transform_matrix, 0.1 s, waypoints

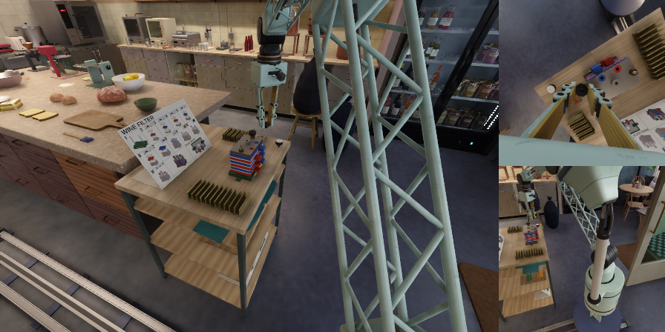R 881 -132 1060, -1 0 -100, -19 98 0, 30. Base. Head -16 37. Camera 64 186 1465, 77 -23 -60, -28 -96 0
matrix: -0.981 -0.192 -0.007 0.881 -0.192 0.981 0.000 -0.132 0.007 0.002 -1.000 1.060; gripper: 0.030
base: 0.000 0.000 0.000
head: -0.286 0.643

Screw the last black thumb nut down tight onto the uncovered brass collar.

matrix: -0.662 -0.749 -0.014 0.857 -0.750 0.662 0.002 -0.096 0.008 0.011 -1.000 1.060; gripper: 0.026
head: -0.284 0.643
